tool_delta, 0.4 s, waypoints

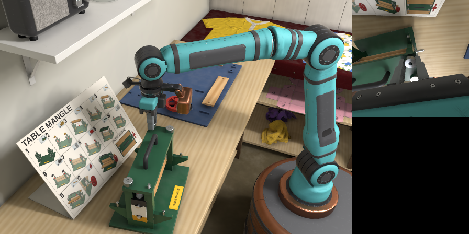R -71 721 902, 0 100 0, 21 0 98, 25. Base. Camera 934, 1 61 79, 100 -1 0

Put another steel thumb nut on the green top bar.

R500500505500499501489 B500500500
